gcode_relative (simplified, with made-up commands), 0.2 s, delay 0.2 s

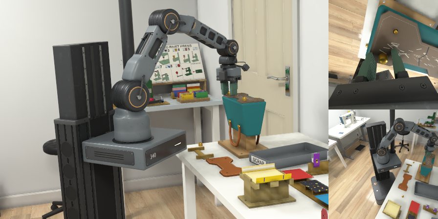R 251 454 238, 1 1 -100, 97 -23 1, 34. Base. Camera 1114 -1377 543, -54 82 -18, 84 54 -6

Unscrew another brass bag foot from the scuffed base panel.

G91 G1 X0.0 Y0.0 Z0.0 A0.2 B0.1 C3.7 S0.1
